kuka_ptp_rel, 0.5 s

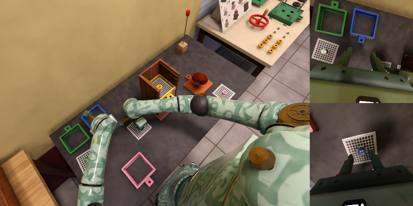R joints 58 -1 -66 53 78 -102 -10, 513 -13 46, -1 0 -100, 100 1 -1, 48. L joints 56 22 -60 83 61 -95 78, 594 130 137, 44 0 -90, -1 -100 -1, 54. Torso joints 366. Base. Camera 216 133 895, 35 -32 -88, -69 -72 -1

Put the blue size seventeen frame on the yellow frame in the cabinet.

R: PTP_REL {A1 -0.81, A2 -1.81, A3 -0.36, A4 -5.42, A5 -2.56, A6 4.77, A7 -3.77}
R: GRIP(13.3)
L: PTP_REL {A1 -3.99, A2 -3.93, A3 -4.18, A4 -13.19, A5 -23.11, A6 25.09, A7 -4.51}
